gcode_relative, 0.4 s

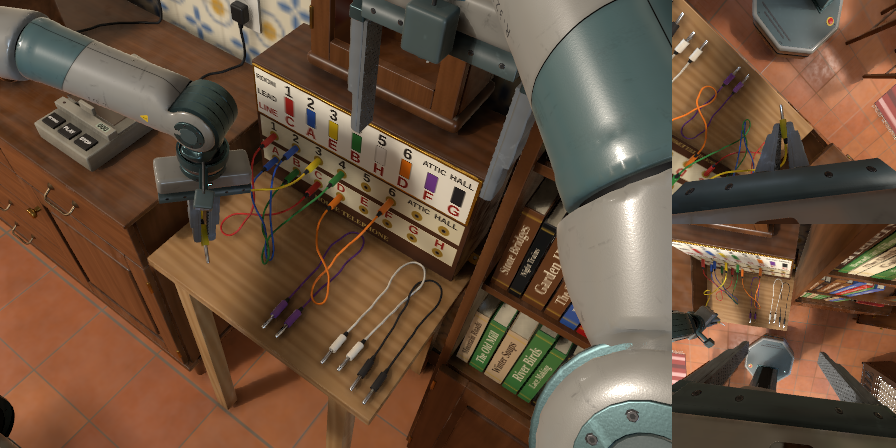R 529 -60 550, 0 0 -100, 6 -100 0, 128. L 485 273 174, -7 14 -99, -83 54 13, 11. Base. Camera 183 -230 917, 48 37 -79, 64 -77 3

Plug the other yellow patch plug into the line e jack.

T2 G91 G1 X53.9 Y-39.1 Z13.5 A-7.4 B-10.6 C36.6 S0.5
